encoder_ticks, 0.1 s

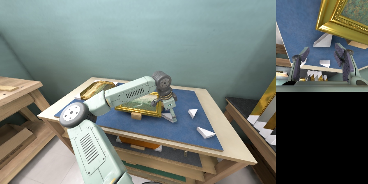R joints -70 95 71 120 71 81 -170, 658 -20 65, 17 -35 -92, 90 44 0, 76. Torso joints 584. Base. Camera 238 31 481, 77 29 -57, 36 -93 0
1252,3130,2851,3419,2858,2971,118,76,584,0,0,2048

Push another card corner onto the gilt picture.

1253,3115,2880,3431,2884,2951,120,76,584,0,0,2048
